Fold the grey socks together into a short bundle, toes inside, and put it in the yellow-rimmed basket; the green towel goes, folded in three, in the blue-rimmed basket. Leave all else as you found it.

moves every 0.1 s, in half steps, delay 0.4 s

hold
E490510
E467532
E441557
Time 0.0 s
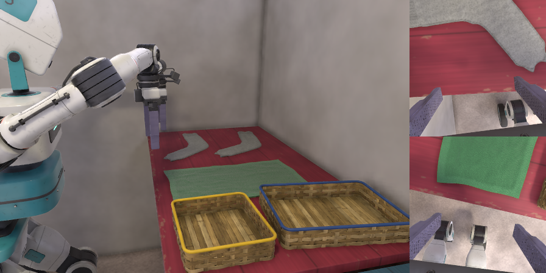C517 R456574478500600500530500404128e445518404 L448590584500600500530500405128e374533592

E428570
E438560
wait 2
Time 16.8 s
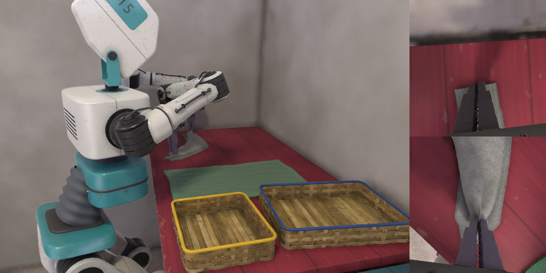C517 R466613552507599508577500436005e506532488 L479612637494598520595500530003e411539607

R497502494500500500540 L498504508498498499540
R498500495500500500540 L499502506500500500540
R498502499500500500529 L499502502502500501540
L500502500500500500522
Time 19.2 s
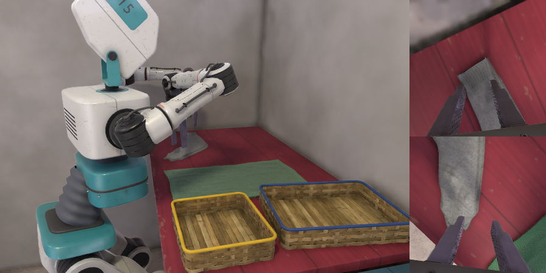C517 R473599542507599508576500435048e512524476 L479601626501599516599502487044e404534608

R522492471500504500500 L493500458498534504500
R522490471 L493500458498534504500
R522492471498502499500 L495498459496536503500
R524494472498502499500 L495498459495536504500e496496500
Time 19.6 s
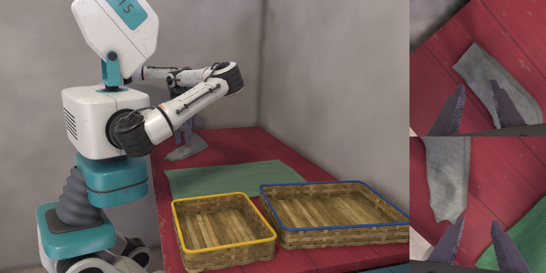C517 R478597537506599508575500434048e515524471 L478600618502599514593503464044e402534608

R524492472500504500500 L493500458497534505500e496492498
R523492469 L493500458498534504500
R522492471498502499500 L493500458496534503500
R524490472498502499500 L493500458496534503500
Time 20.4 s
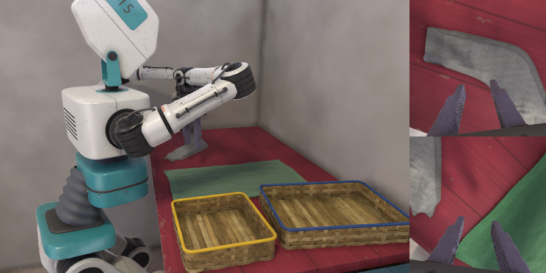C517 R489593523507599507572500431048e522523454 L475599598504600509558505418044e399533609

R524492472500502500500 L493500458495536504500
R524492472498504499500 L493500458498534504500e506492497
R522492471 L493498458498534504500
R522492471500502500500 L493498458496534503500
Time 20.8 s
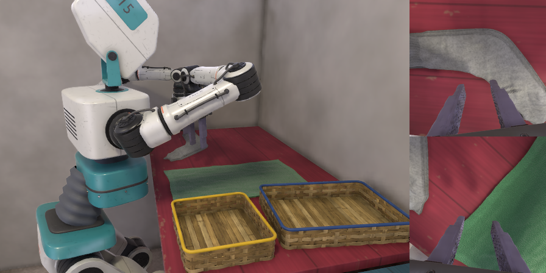C517 R494591517507599508571500429048e524523445 L473599589504600506533504406044e399533609

R523492474500502500500 L492502460496534503500
R520492474500502500500 L493504462496534503500
R519494476500504500500 L493504462498534504500
R519494476 L494506460498536504500
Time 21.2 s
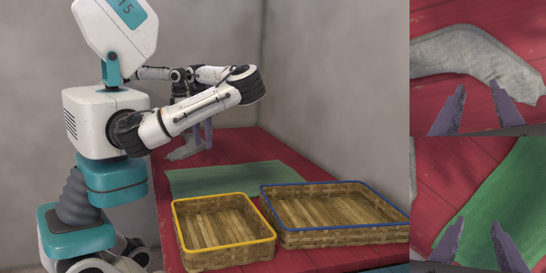C517 R499589510508599508569500428048e525524437 L471599579502600503507503400044e401532608

R520494474498502499500 L494510460496536503500
R520494474498502499500 L494514460497534501500e516498495
R519496476500504500500 L493518458499534502500
R520498474500504500500 L492522455500534500500
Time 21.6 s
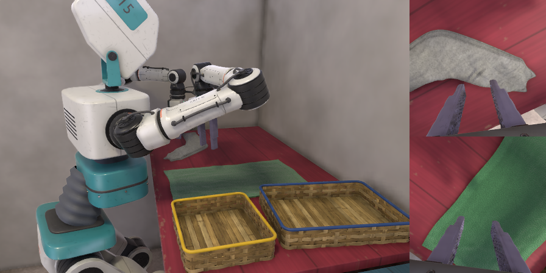C517 R503588505508599508567500426048e526525430 L470600570501600501479501402044e404533607

R519498476e496502473 L493526458500534500500
R515498481500502500500 L493528462500532500500
R512500486500504500500 L495524470498524499500
R507502490 L497516480498516499500
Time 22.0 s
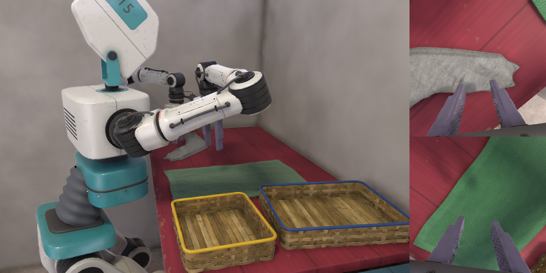C517 R507587500508599507566500425048e526526425 L468603562500600500457500410044e408533607

R505500496 L498508490500510500500
hold
hold
hold
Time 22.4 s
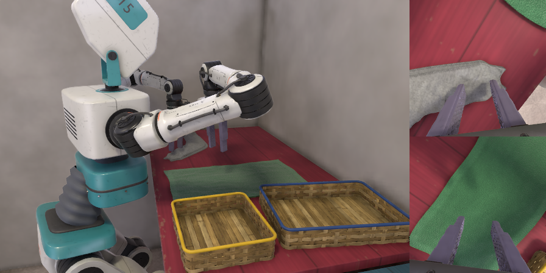C517 R511587496508599507564500423048e525527419 L467609555500600500439500421044e412535606

L502518505500492500500
L503536508500486500500
L501536507499488502500
L501526503500492500460
L503514504500496500460
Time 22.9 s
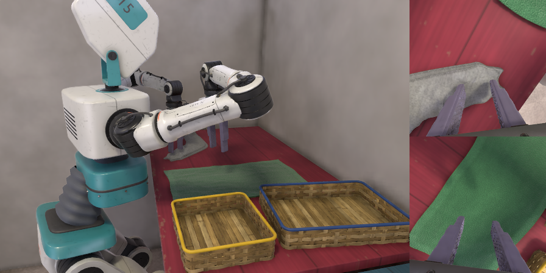C517 R511586496508599507564500423048e525528419 L467610554500600500437501422044e413536606

L503506506500500500490
L503506506500500500490
L503506506500500500490
L503506506500500500490
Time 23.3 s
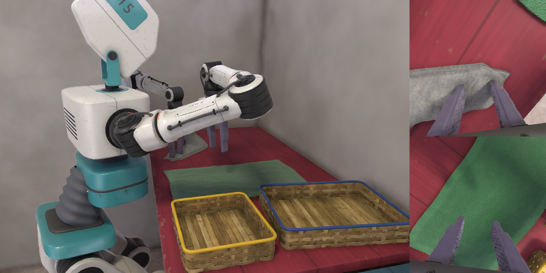C517 R511586496508599507564500423048e525528419 L467616555500600500443500418044e414539606

L503506508500500500495
L501506507
L502506505
hold
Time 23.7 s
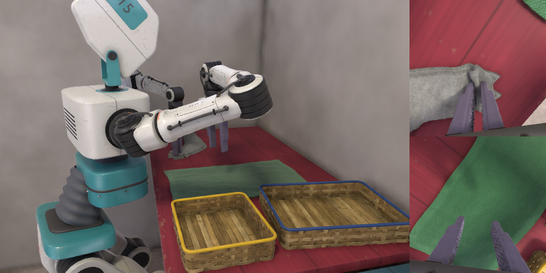C517 R511587496508599507564500423048e525528419 L468616556500600500443500418010e413539607

hold
hold
L503490508500498500500
L508472515500494500500e496482495
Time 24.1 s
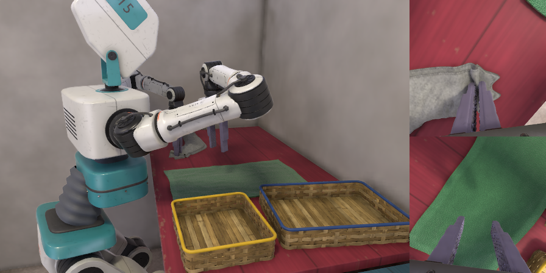C517 R511586496508599507564500423048e525528419 L469616557500600500443500418006e413539607

L516450525500488500500
L525434534500484500500
L534436547500482500500
L542450558502478501500
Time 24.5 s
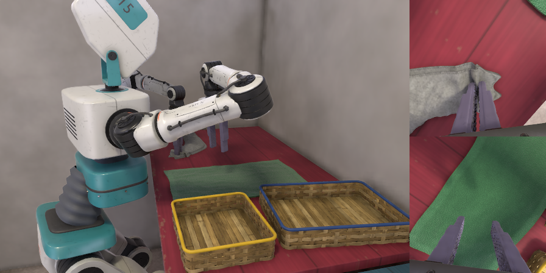C517 R511587496508599507564500423048e525528419 L470613559500600500445500416006e412538607

L543472568502476501500
L541492576500476500500e505500498
L531520578500476500500e501508503
L523540573503478499500
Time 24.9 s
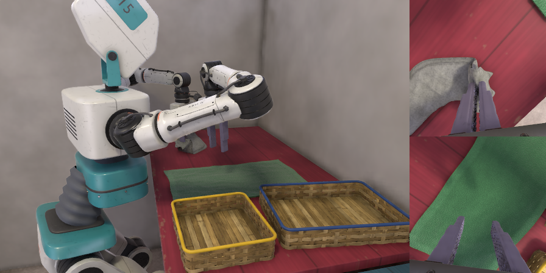C517 R511586496508599507564500423048e525528419 L476601568500600500455500411006e411534606

L515546562503484499500
L509540552501488498530
L508528540501492498500
L507518533
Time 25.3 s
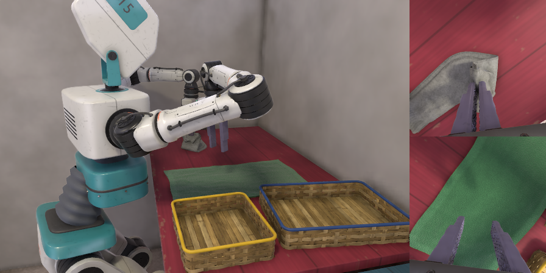C517 R511586496508599507564500423048e525528419 L484603586499600499474499403005e413536606

L506510528
L506506528
L507504533
L508502540500498500508
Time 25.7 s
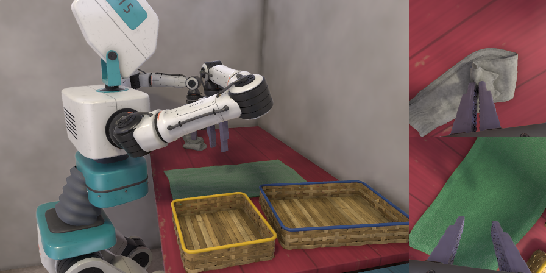C517 R511586496508599507564500423048e525528419 L486610596500600500480500402008e412540607

L506496548500496500500
L504488556502492501500
L496476554503480499500e498490499
L487468550501470498500e488482501
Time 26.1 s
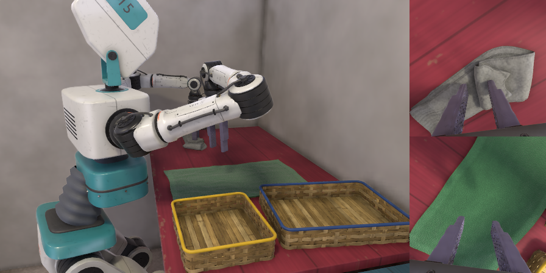C517 R511586496508599507564500423048e525528419 L488611602500600500480500402043e413541607

L480474551500466500500
L479490552500466500500
L480506551500466500500
L482516547502468501500
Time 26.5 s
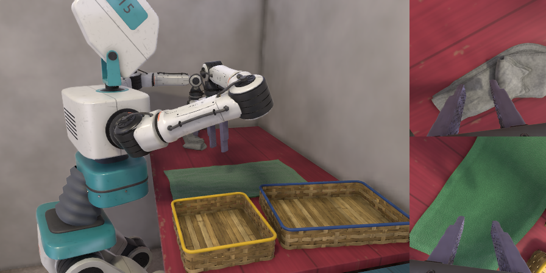C517 R511587496508599507564500423048e525528419 L487606615500600500495500400043e412539607

L487518538502476501500
L490514527500484500500
L495508513500490500500
hold
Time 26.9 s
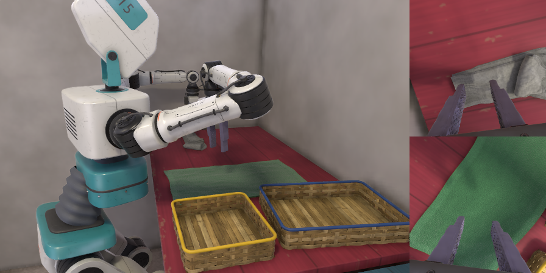C517 R511586496508599507564500423048e525528419 L483606626500600500521500402043e410540608

hold
hold
hold
L495514488501504498500
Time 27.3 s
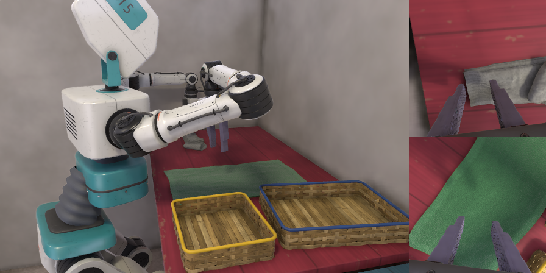C517 R511586496508599507564500423048e525528419 L481608630500600500529500404043e410542608

L489530478501508498500
L488532480500506500500
L493526487500504500500e489504503
L497522494e493500501
L499516497500502500490
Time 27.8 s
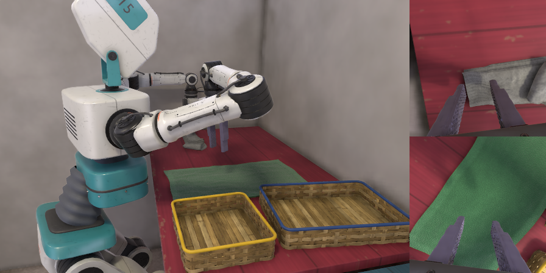C517 R511587496508599507564500423048e525528419 L481610628500600500527500404043e407543609

L500508496500502500490
L500508491500500500490
L500508491
L501508494499500502490
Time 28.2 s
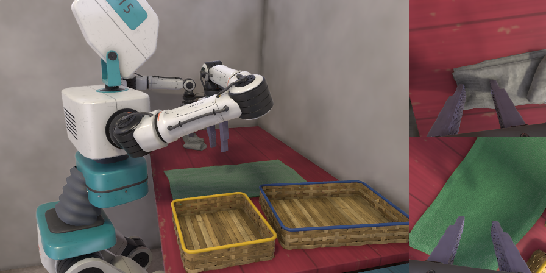C517 R511587496508599507564500423048e525528419 L479616626501600501524501403043e406543610

L502508492497500501490
L502508492497500501490
L500508491499500502490
L500508491500500500493
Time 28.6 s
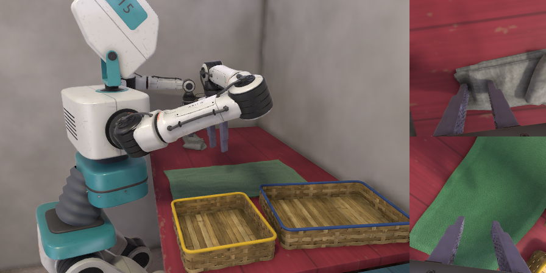C517 R511586496508599507564500423048e525528419 L479616625501600501524501403033e405543610

L501508494498502499493
L499508497
L499508497499500502500
hold
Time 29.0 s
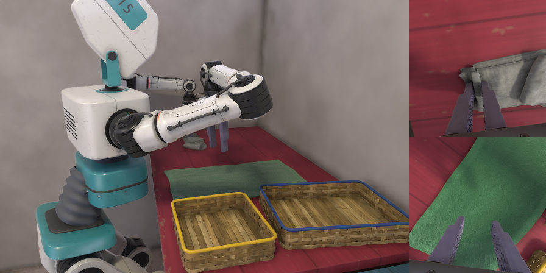C517 R511586496508599507564500423048e525528419 L480616623501600501524501403009e405543610

hold
L502490492497504501500
L505470482497508501500
L511446465500514500500
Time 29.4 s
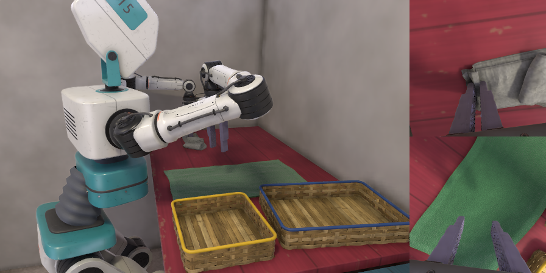C517 R511586496508599507564500423048e525528419 L480616623501600501524501403008e406543610

L517434446500520500500
L520442427500524500500e517468489
L521464416500526500500e520474488
L513496419500528500500e515490492
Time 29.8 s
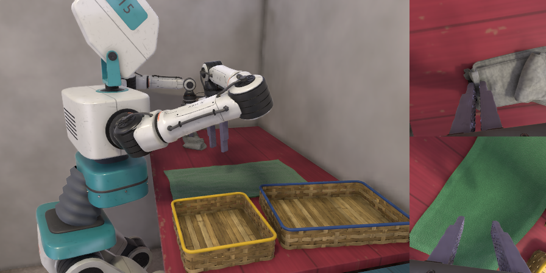C517 R511587496508599507564500423048e525528419 L481611620500600500519500402008e406541609

L502522431499528502528
L495530445499520502500
L495526454498510499500
L496518464
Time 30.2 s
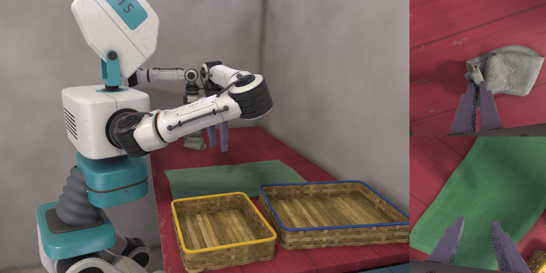C517 R511587496508599507564500423048e525528419 L485601603501600501500501400008e410536607

L496510469
L496506469
L496504464
L495502450
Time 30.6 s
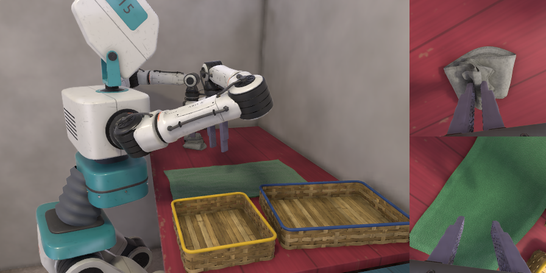C517 R511586496508599507564500423048e525528419 L484607592501600501488501401032e410538607

R500500500500500500540 L492496437
R499500502500500500540 L491468443500498500500e510474489
R498500508500498500540 L489442460500494500500e504464488
R490502536503492499540 L475436491499490502500e481470497
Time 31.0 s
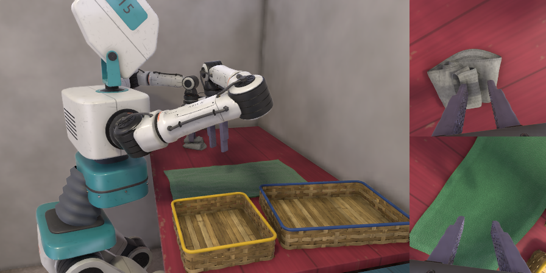C517 R511586496508599507564500423048e525528419 L483608584501600501488501401036e412537607

R482504568506484497540 L460444520499488502500
R476502589507478495540 L447462540498486499500
R473502599510474494500e499486579 L441476548500484500500
R471504602511474492500 L441484552499484502500
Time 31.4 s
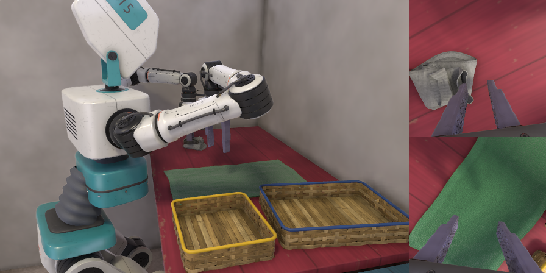C517 R510586497508599507565500424088e525527422 L481599573501600501491501400036e411531605

R472504600510474494500 L441484552499484502500
R471502602510474494500 L441486552500484500500
R474502601512474495500 L443486552500484500500e435508504
R474504601512474495500 L443484552501484503500
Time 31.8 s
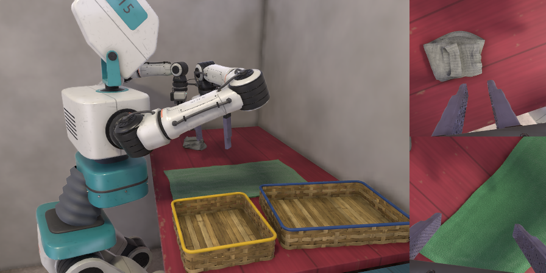C517 R505587517510598515578501437128e525525440 L469591582501600501503501400036e397532609

R472504600511474492500 L445484552501484503500
R471508602511474492500e473506569 L451486554500484500500
R472512600512474495500 L460486551500484500500
R474518597508478497500 L472488549501482503500
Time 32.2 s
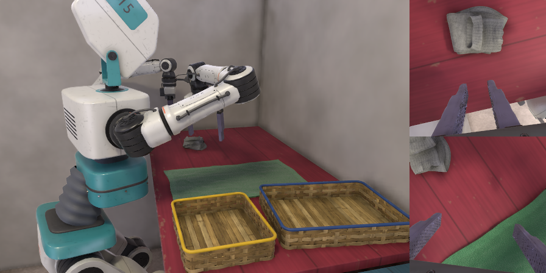C517 R499588540510597523589502454128e522526458 L456588594501600500515500401036e382534610

R473524594503480499500 L484490548501478503500
R472530592501482498500 L494492546500478500500
R475532586503484499500 L500492543500480500500
R481526567502488501500 L504492531502484501500
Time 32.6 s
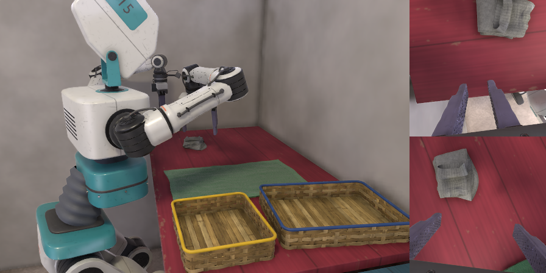C517 R492590563509594532596500472128e516529475 L446584605501600500527500404036e373538610

R487518545502490501500 L504496522502490501500
R494508524 L502498513500494500500
hold
hold
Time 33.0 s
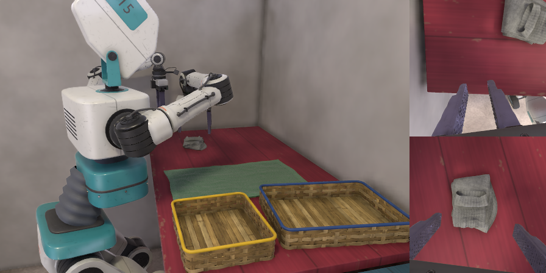C517 R486596580505594533599500484128e508535487 L445583614501600500541499409036e373538610

hold
R501496480500504500500 L517504498503508499472
R501490460500508500500 L538510497501516498500e527484501
R502482436500510500500 L562514494500524500500
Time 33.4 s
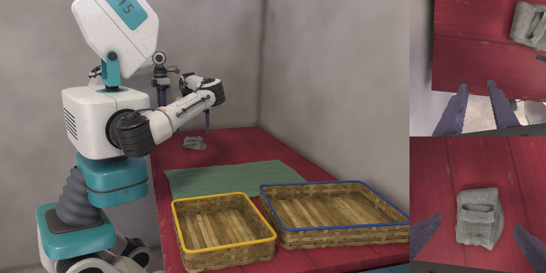C517 R485598587503594534599500489128e504537492 L445582617500600500546500411036e374538610

R503476418500514500500 L580518495500532500500
R501474408500516500500 L589524495500536500500
R501474403497516501500 L590524496501536498500
R501474403497516501500 L588524497501536498500
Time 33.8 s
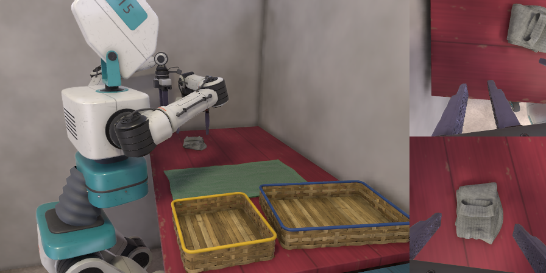C517 R485597580505594534599500485128e509534486 L451583617501600500538500408026e380535610

R501474408497516501500e521466434 L583526496503536499500
R501478412497514501500 L574530494503534499500
R500482414497514501500 L562540494501528498500
R498488413497512501500 L541562495501516498500e530520495
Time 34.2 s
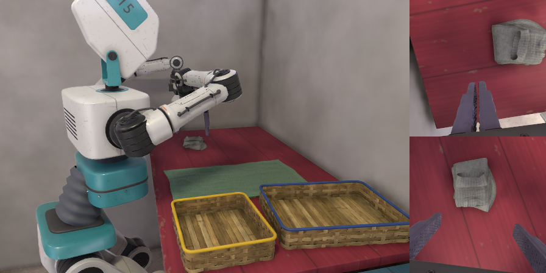C517 R485591560509594534596500473128e517527470 L470589616500600500512500401005e399534609

R499492416498510499500 L523578492e511524501
R501496433498508499500 L507562474
R506500451497506501500 L497536458
R509500462499504502500 L492516446
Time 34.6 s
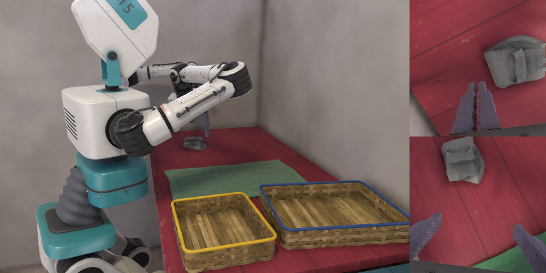C517 R485587540513594532593500462128e521522456 L486597615500600500489500401005e412537607

R511500467499504502500 L492504442
R511500470 L493498440
R510500472498502499500 L492498437
R510500472498504499500 L492500437
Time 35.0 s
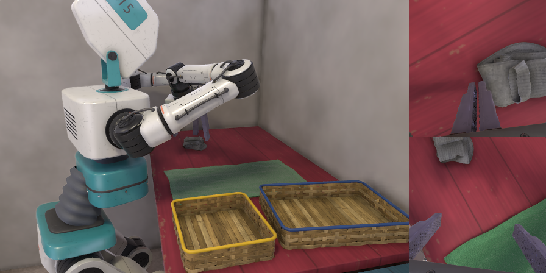C517 R486586527515594531590500457128e523521446 L487609608500600501488501401005e411540608

R510500472500504500500e501498469 L491500439e505490496
R510500472500504500500 L491500439e507488495
R510500472 L491498439e510490494
R509500475500502500500 L494482443
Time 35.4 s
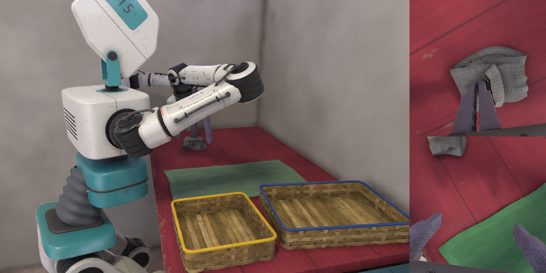C517 R488586521515594531590500456128e524522441 L485609596500600501488501401005e411539607

R507500486500502500500 L493460453498498499500
R502500513 L481438476498494499500
R498502542498498499500 L466428505499490502500
R496504572498492499500 L451442533499484502500
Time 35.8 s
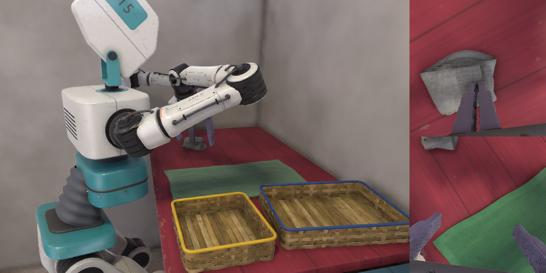C517 R490586514516594530588500453128e525523433 L483609582500600501488501401005e413537606

R496506593500488500500 L439462551497480501500e426492515
R493506603500488500500 L432476561499480502500
R492504605502488501500e483502584 L431480563500480500500
R492504605502488501500 L431482563500482500500
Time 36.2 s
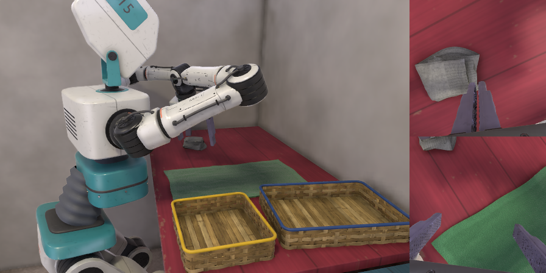C517 R491586519516594530589500454128e524523440 L478595577501600501494501400005e406532607

R495504604503490499500 L432484564501482503500
R495508604503490499500 L438484562501482503500
R493510603503488499500 L445482561500480500500
R493516603503484499500 L457482561500478500500
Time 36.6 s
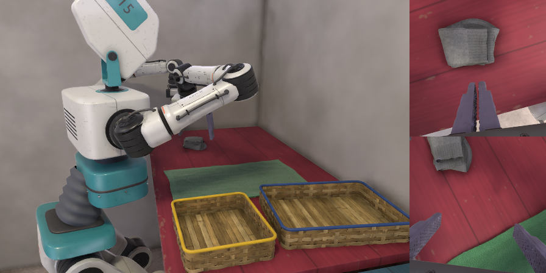C517 R490587538513594531592500461128e522523455 L465589589501600500508500400005e392532609

R492524600503482499500 L469486558502478501500
R494532596503480499500 L484488557501476503500e490496497
R494534589503480499500 L495488552499476502500
R495530570502484501500 L502490539500480500500
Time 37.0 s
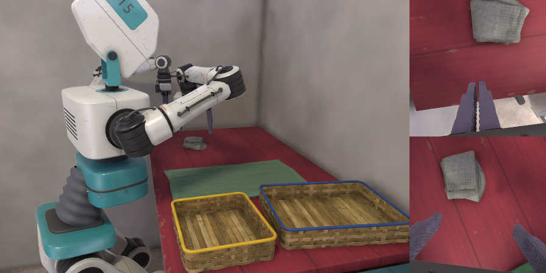C517 R488589564510594532596500471128e514529477 L449585605501600500525500403005e375538610

R497522548503488499500 L504496527502486501500
R498510526503494499500 L501498514
hold
hold
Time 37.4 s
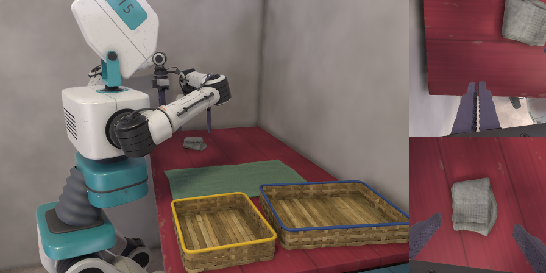C517 R487596584505594533599500485128e504537491 L446582617500600500542499409005e375537610

R500500500
R502502501
R501510503
R500522504
